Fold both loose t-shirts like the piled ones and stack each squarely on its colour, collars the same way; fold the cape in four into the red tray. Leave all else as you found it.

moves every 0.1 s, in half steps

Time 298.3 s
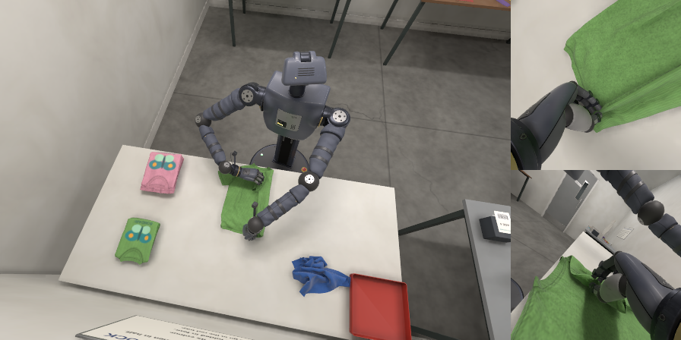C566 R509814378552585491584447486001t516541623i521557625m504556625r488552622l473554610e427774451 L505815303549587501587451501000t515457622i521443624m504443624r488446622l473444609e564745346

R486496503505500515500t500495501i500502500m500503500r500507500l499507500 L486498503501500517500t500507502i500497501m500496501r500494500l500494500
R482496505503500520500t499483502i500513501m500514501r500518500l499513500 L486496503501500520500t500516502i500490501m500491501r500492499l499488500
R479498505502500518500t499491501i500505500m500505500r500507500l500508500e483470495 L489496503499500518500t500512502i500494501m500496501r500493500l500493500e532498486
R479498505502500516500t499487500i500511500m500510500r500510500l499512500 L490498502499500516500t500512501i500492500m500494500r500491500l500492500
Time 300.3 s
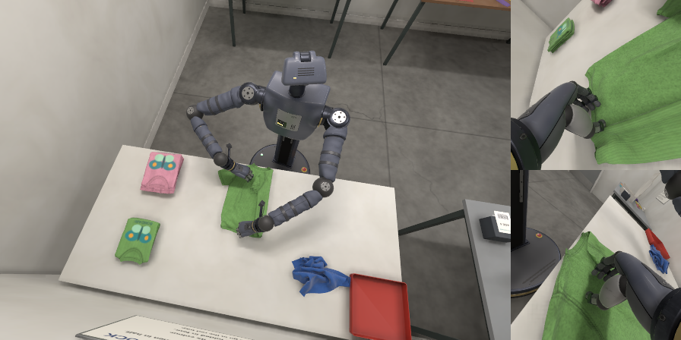C566 R487813383506600499598494483036t515521624i521572625m504572625r488573622l472575610e419757451 L493814305506600500600494501028t515475624i521432625m504431625r488431622l472429609e582751341

R487492502t500501500i500499500r500499500l500499500 L494490503502500504500t500501500i500499500l500499500
R487488502500500503500m500499500 L496486504502500504500
R489482503502498504500 L499484504499500504500m500499500r500499500
R492478500502498504500 L500480506499500504500
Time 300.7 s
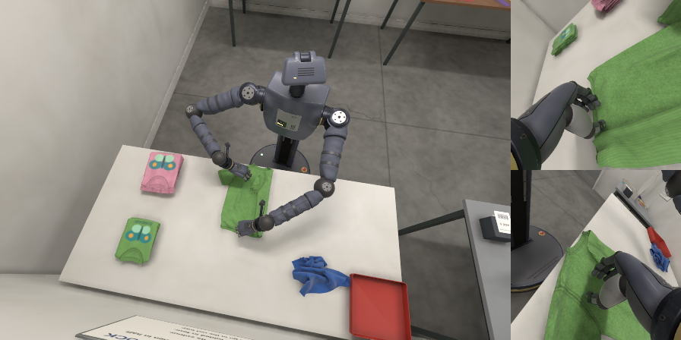C566 R484811383503600500599497484034t515522624i521571625m504572625r488572622l472574610e418755451 L491811306503600500600497501029t515476624i521431625m504431625r488430622l472428609e583751341

R493476499500500503500 L502478504t500501500i500499500
R494474500500500503500 L500478506500500503500
R494474500500500503500 L500476506500500503500e511486494
R496484499500500503500 L502484504e510488495
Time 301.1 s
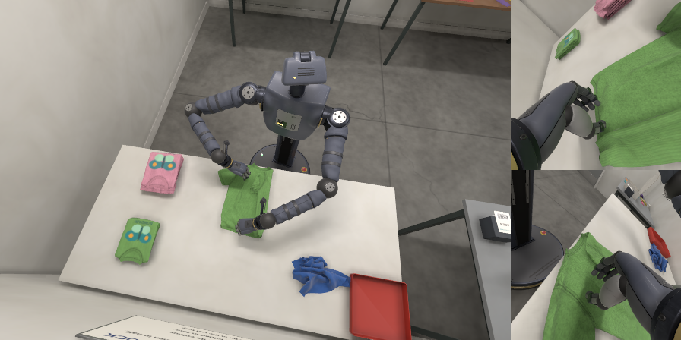C566 R482805383501600500599499484034t515522624i521571625m504571625r488572622l472574610e417753451 L492807307501600500600499501031t515476624i521430625m504430625r487430622l472428609e586749340

R500494500 Le504494498
hold
hold
hold
hold
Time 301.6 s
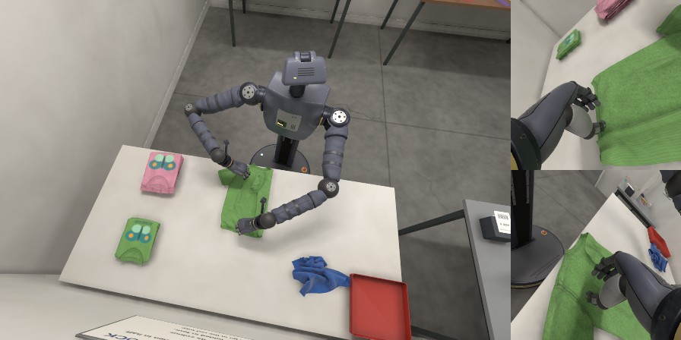C566 R482805383500600500599500484034t515522624i521571625m504571625r488572622l472574610e417753451 L492806307501600500600499501031t515476624i521430625m504430625r487430622l472428609e586748339

R465488505500504500500t501502500i500499500m500499500r500499500l500499500 L524488512l500499500
R429478508500506500500t501507499i500496499m500498499 L549476524m500499500r500499500
R415472505500506500500t500502500i500499500m500499500 L555472532
R419474501500506500500t500499500e492466529 L548474540t500501500
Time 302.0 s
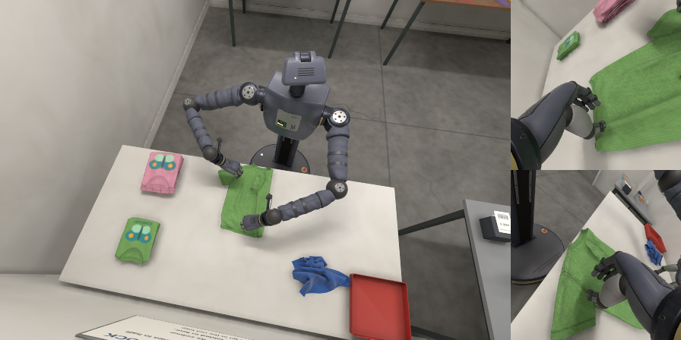C566 R470801384500600500598500481028t515527624i521569625m504570625r488571622l472573610e416748458 L499802312500600500600500501031t515476624i521430625m504430625r487429622l472427609e597746338

R425478490500506500500e495474514 L541478541
R432482482500506500500r500499500l500499500 L537482546i500499500l500499500
R443486476501506501500 L531486551
R451488470501506501500 L527488556e540486502
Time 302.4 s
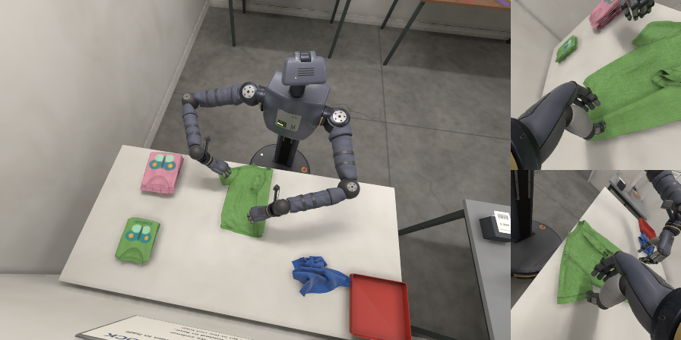C566 R456797381500600500597500476031t515523624i521570625m504570625r488570622l472573610e415745460 L508798322500600499600500501032t515477624i521429625m504429625r487429622l472427609e609744338

R459492459500508500500t500504500i500498500m500499500 L522490564e534486502
R463494449500510500500t500499500i499500500m501500500 L516494573501498501500t500501500m500499500r500499500e530492503
R464496436500510500500t500504500i500498500m500499500 L511496585e520494502
R462496426499512501500t500500501i500499500 L506498590501498499500i500499500
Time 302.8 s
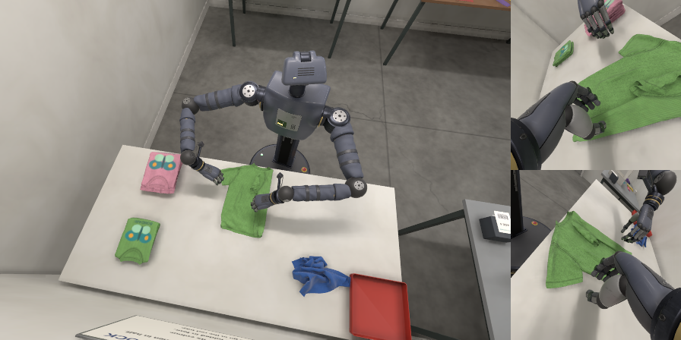C566 R447795370501600500595499470030t515524624i521569625m504570625r488570622l472572610e415746452 L511796338499600500600501502033t515477624i521429625m504429626r487428622l472426609e615741338

R462496423500512503500t500500501i501500500 L497498593501498499500
R462496423500512503500t500499500i500501500 L490496592l500499500
R467498425499512501500 L483498583500498500500
R472500427500512500500 L475500570
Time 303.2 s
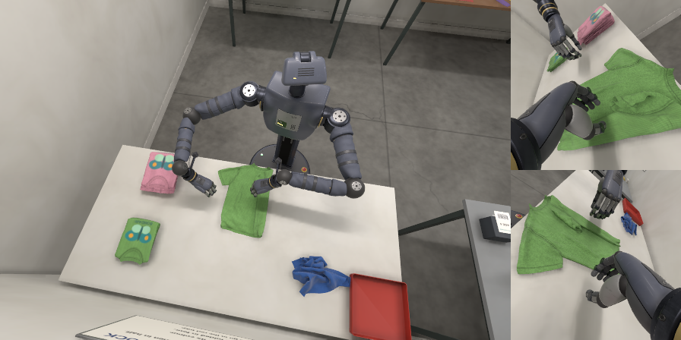C566 R439795354500600500592500461029t515525624i521569625m504569625r488570622l472572610e419749437 L510796357500600500600500504034t515478624i521428625m504428626r487428622l472426609e612743338

R482502431500508500500 L465502560501498499500
R491504434499506501500e524494437 L453502552501498499500
R502506433499506501500 L438504551500498500500
R513508430499506501500 L428506553500498500500
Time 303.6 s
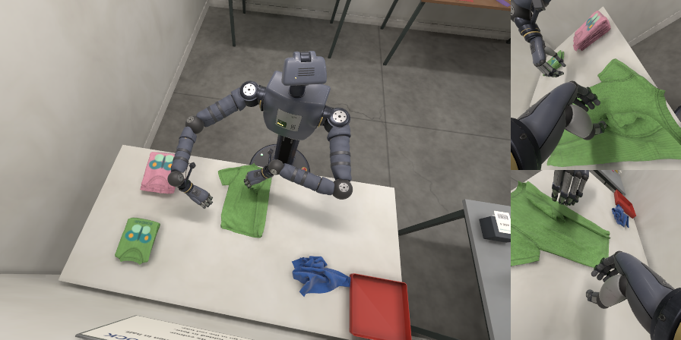C566 R437795339500600501590500456029t515525624i521569625m504569625r488570622l472572610e424748423 L500796369500600500600500505034t515478624i521428625m504428626r487428622l472426609e598746338

R523512431499506501500 L420510553500496500500e401514514
R528514436499506501500 L415510549e402510520
R531514444499506501500 L415512544499498501500e410514525
R535516454500506500500 L420512538e417512529
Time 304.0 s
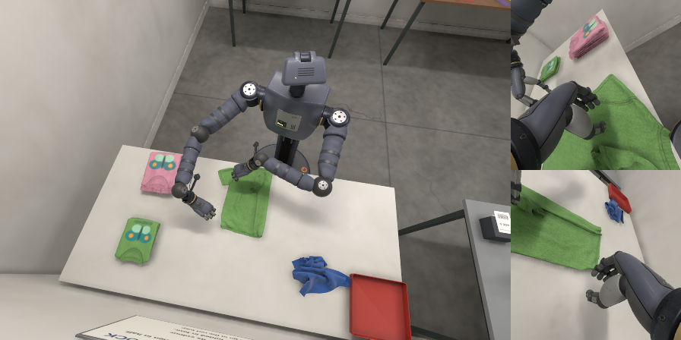C566 R443798325500600500588500452029t515525624i521569625m504569625r488570622l472572610e433749410 L482799379501600500600499507034t515478624i521428625m504428626r487428622l472426609e577749342

R537520464500504500500 L425516531501498501500
R536522471499504501500 L427518525
R537526475 L430524519499498501500
R539528476500504500500 L430528516e445526541
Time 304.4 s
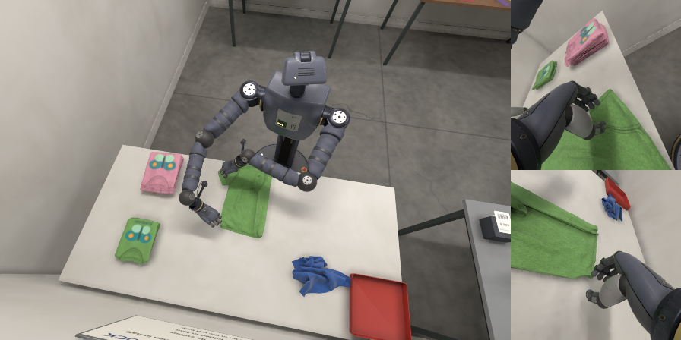C566 R450803318500600500586500449029t515525624i521569625m504569625r488570622l472572610e439751404 L466803385501600500600499509034t515478624i521428625m504428626r487428622l472426609e561752349

R540532478 L431532512499498501500e449538548
R540530480 L437532506e455532545
R527520489497502500500 L460520501
hold
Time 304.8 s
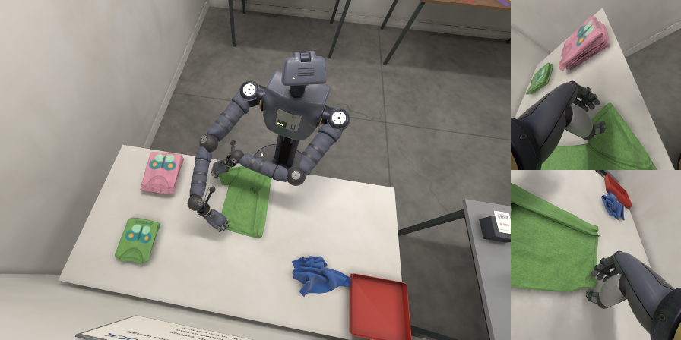C566 R458809314500600500585500448029t515525624i521569625m504569625r488570622l472572610e443754401 L453809387501600500600499509034t515478624i521428625m504428626r487428622l472426609e552757358

R500498500 L500500500
hold
hold
hold
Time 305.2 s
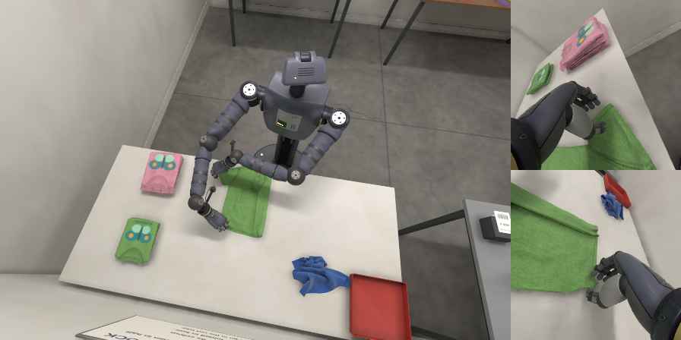C566 R458809314500600500585500448029t515525624i521569625m504569625r488570622l472572610e443754401 L453809387500600500600500509034t515478624i521428625m504428626r487428622l472426609e552757358

R500512500 L499510501
R501522501 L499522501
R503528503 L497528500
R501526501 L497526500
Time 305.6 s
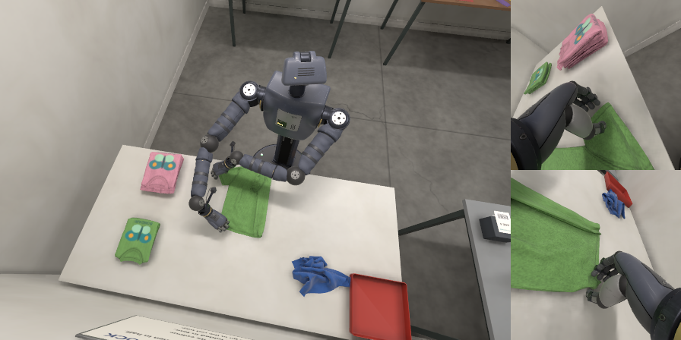C566 R458813314500600500585500448029t515525624i521569625m504569625r488570622l472572610e444755401 L452813387500600500600500509034t515478624i521428625m504428626r487428622l472426609e552759359

R503528500 L497526500
R503526500 L497526500e502522513
R503514500 L499516501
hold
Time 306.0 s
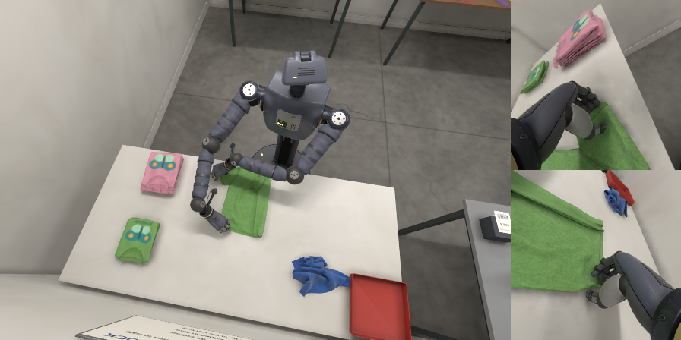C566 R459817314500600499585499448028t515525624i521568625m504569625r488570622l472572610e446757400 L452817387500600500600500509035t514478624i521428625m504428626r487428622l472426609e551763361

hold
Lt502501501
Rr500497500l500497500 L501504499m500501500r500502500l500502500
R500506500t500504499i500499500m500499500r500494500l500494500 Lt502496500i499503500m500502500r500506500l500506500
R501506499t500503500i500498500m500497500r500497500l500497499 L504506498t502491499i499505499m500503499r500506500l500507500
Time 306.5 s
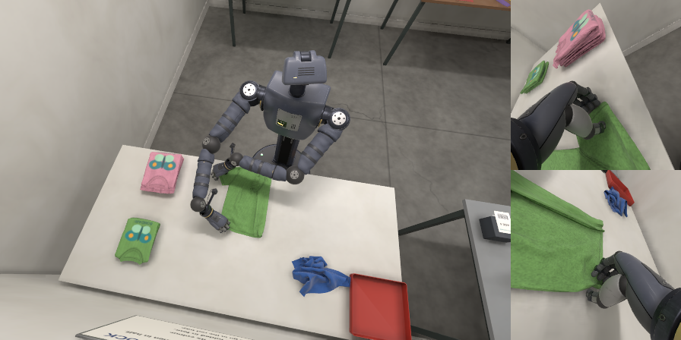C566 R459817314500600499585499448026t515526624i521567625m504568625r488566622l472569610e446757400 L452817387500600500600500509032t514477624i521429625m504430625r487431622l472429609e551763361

R501504499i500499500m501500500r500496500l501496499 Lt502488498i500507499m500504499r500505500
R501504499t500506499i500498500m500499500 L504504498i500506499m500504499r500503500l500503500
Rt500499500i500502500m500501500l500497500 L504504498t501493498r500503500l500502500
R501504499t500503499i500499500m500499500r500498500 L504504498t501495499i500503500m500503500r500503500l500503500
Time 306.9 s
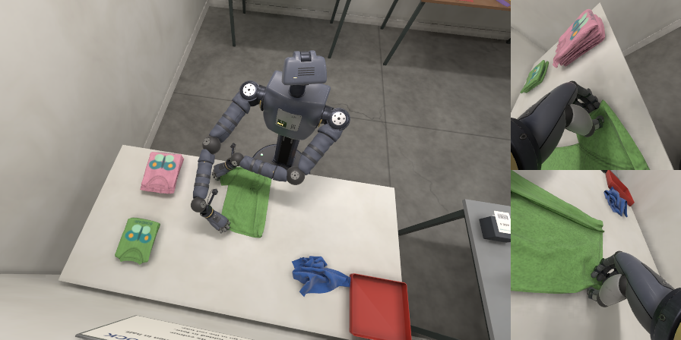C566 R460817313500600499585499448021t515530624i521566624m504567625r488564622l472565609e446757400 L453818387500600500600500509016t516466622i521436624m504434624r487436622l472433609e552763361

Rt501506499i500497500m500498500r500498500l500498500 L506502500i500503500m500503500r500503500
R501504499t501509498i500496500m500497500 Ll501503500
R501504499 L504502498t500497500i500503500m500503500r500503500l501503500
R503504500501500501500t500505499i500497500m500498500r500498500l500498500 L504502498i500503500
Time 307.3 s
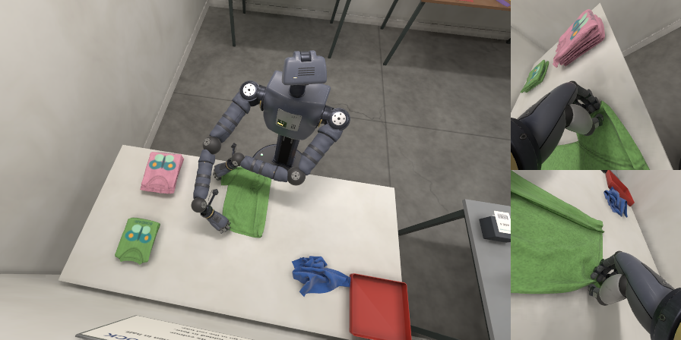C566 R460817313500600499585499448010t516537622i521562624m504563624r488562622l473564609e447757400 L454818387500600500600500509009t516463622i521439625m504437625r487439622l473437609e553763360

Rt500504499i500497499m500498500r500498500 L506502500t500497500m500503500r500503500l500502500
R501504499r500498500l500498500 Li500503499l500503500
R501504499t500503500i500497500m500498500r500498500l500498500 L503502500t500497499i500503499m500503499r500503500
R501502499 L504502501i500504499l500503500
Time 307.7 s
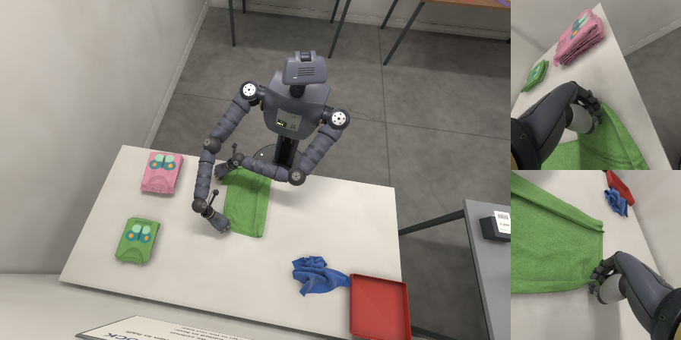C566 R461818313500600500585500448004t516540622i521559624m504561624r488559622l472561609e447757399 L455818387500600500600500510004t516460621i521441624m504440624r487442622l473440609e554763360

R501502499t500502500m500499500r500498500l500498500 L504502501m500502500
R501504499t500503499i500498499m500498500r500497500l500498500 L504502498
R501504499i500498499l500497500 L504502498t500498500r500501500
R501504499 L504502498m500501500
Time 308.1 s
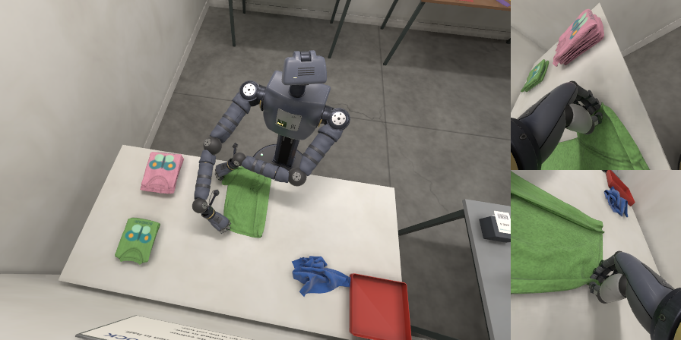C566 R461818312500600500585500448001t516542622i521557623m504559624r488557622l472559609e447757399 L455818387500600500600500509002t516459621i521442624m504441624r487443622l473442609e554764360

R501502499 Ll500501500
Lt500498500i500503500m500502500r500501500
hold
Lt500497499r500502500l500501500
Li500504499m500502499l500502500
Lt500496499r500502500
hold
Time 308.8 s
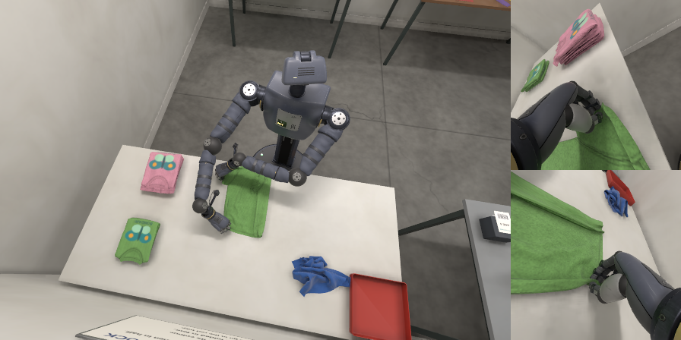C566 R461818312500600500585500448001t516542622i521557623m504558624r488556622l472558609e448757399 L455818387500600500600500509000t516459622i521443625m504443624r487446622l473444609e555764359

hold
L503498500
R503494500501500501500 L506480500501502501500i499504499m500502500
R504486498503498503500 L510458498500504503500t500496499
R507480498503498506500 L514448497499504504500i499505499r500501500l500501500
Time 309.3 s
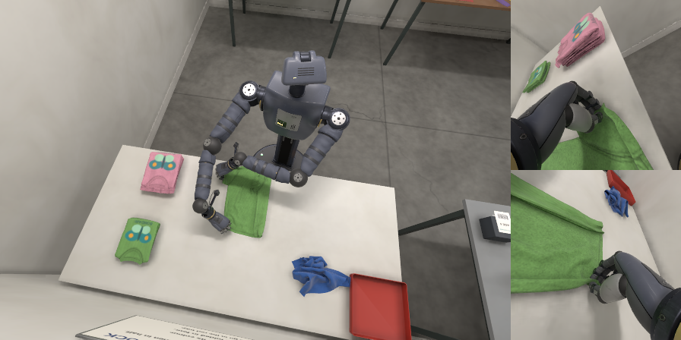C566 R462816312499600501585501448001t516542621i521557624m504558624r488556622l472558609e448756399 L457813387499600500600501508000t516459622i521443625m504444624r487446622l473444609e556762357

R508478500m500499500 L518452498500504506500t500495499
R508480500502498504500 L521456498500504506500
R508484497503498503500 L523462496500506503500t500494498i500505498m500502499r500501500l500501500
R513486495504498504500i500498500r500499500 L527466495500506506500i500506498r500502500l500501500
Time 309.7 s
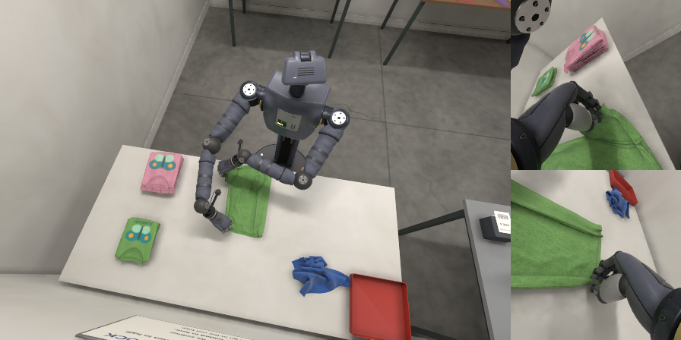C566 R463812312496600502586505449001t516542621i521557624m504558624r488556622l472558609e447754398 L461804387495600500600505505000t516458623i520443625m504444624r487447622l472445609e561759353

R511486497504500507500 L531466493500506508500
R514486497503500508500t500503500 L535468495500506508500l500501500e537488475
R517486497504498507500e504482490 L539470496502506507500e542488476
R520488497504498507500l500499500 L544474494502506507500e546494477
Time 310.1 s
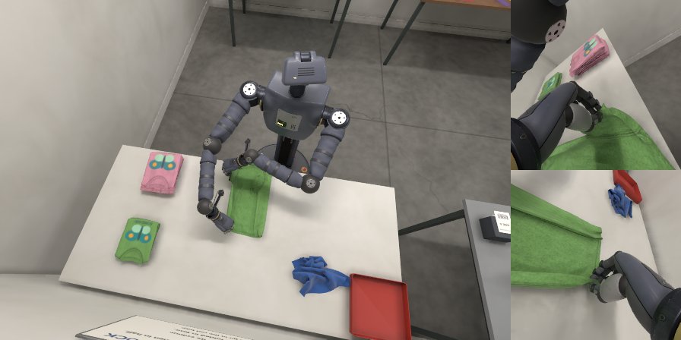C566 R466809311491599506586511450000t516542622i521557624m504557624r488555622l472558609e448751396 L468797385489599500599511500000t516458623i521443625m504445624r487449622l472447609e569757348

R521490495504498507500t500504499i499497499m500499500r500499500l500498500 L545478493499506507500e550496479
R521494495504498507500i499496499 L546484492499506507500
R520496497504500507500 L546490492500506508500
R520498497503498508500m500499500r500499500 L548498493502506510500
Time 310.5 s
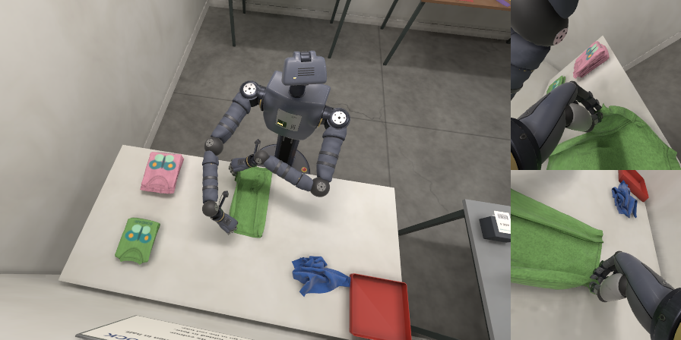C566 R470808311485599509586517451000t516542622i520558624m504557624r488555622l472556609e451749393 L478793384483599500598517496000t516458623i521443625m504445624r487449622l472447609e581757344

R520498497505498510500 L551502493502508510500
R521500495506496511500m500499500r500499500 L552504491502508510500
R524502495506496511500t500505498i500495499m500499500l500499500 L553506490502508513500
R523504496506498511500 L552508491502508513500
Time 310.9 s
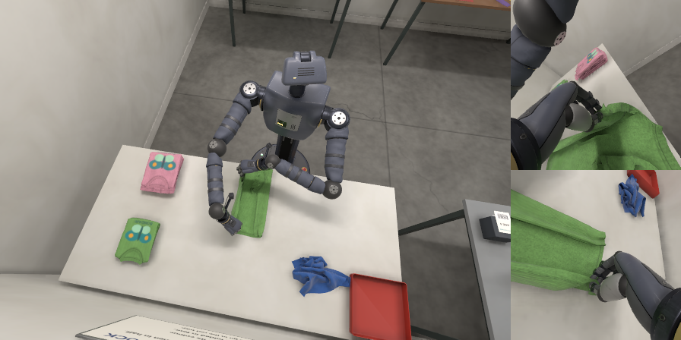C566 R475808310478597512585526454000t516542622i520557625m504556624r488554622l472556609e456747390 L489794382474597503596526491000t516458623i521443625m504445624r487449622l472447609e596760342

R520504497506498511500 L549510491500508511500
R518502495505498510500m500499500r500499500 L544512494500506511500
R517504497505498510500 L541516495503506511500
R516506498505498510500 L537518493503506511500
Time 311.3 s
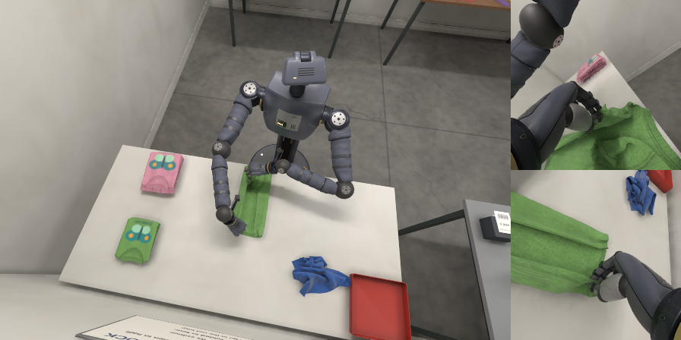C566 R478809309470594516583534457000t516542622i521557625m504555624r488553622l472555609e462746386 L498796380466594505593534486000t516458623i521443625m504445624r487449622l472447609e611762344

R517508497504498507500 L534522493502506510500
R514510497504498507500 L532528495502506510500
R513510498503498508500 L530530495503506508500
R508506500 L517518497
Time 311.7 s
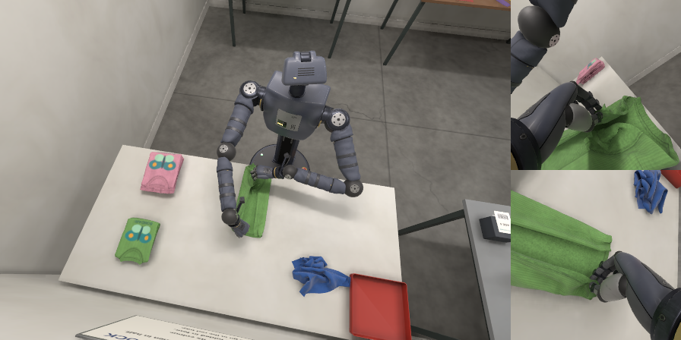C566 R481811309464592518582540459000t516542622i521557625m504555624r488553622l472555609e468746384 L505801379459591508589541483000t516458623i521443625m504445624r487449622l472447609e622763346

L504506498501502501500
hold
hold
hold
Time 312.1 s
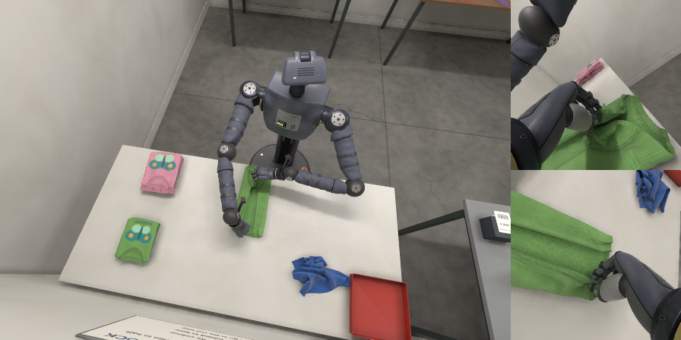C566 R481811309463591518582541459000t516542622i521557625m504555624r488553622l472555609e468746384 L505802379459591509589542482000t516458623i521443625m504445624r487449622l472447609e623762346

hold
R504502498501500501500 L508506500500500503500
R510506498504498504500 L514512500500502506500
R514506497503498506500 L517516499500504506500
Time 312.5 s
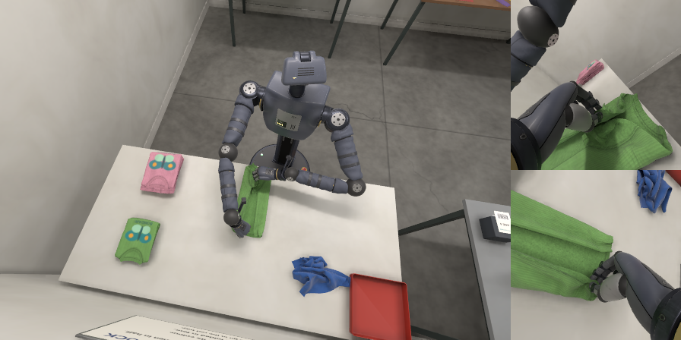C566 R482812308462591519581542460000t516542622i521557625m504555624r488553622l472555609e471746383 L507803379457590509588544482000t516458623i521443625m504445624r487449622l472447609e625762347

R514504497502498507500 L517516497502504507500
R510506498502498507500 L514516497502502507500
R510506498503498506500 L513516498500502506500
R510506498503498506500 L511516500502502504500
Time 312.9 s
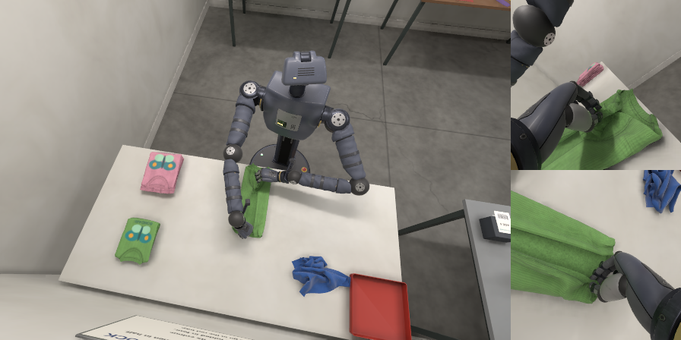C566 R485813308458588520580547462000t516542622i521557625m504555624r488553622l472555609e476746381 L510807378453588511585548480000t516458623i521443625m504445624r487449622l472447609e628761348

R510506498 L511516500503502506500
R510508498502500504500 L511516500502502507500
R510508498502498504500 L508516500500502506500
R510508498502498504500 L508516500502502504500
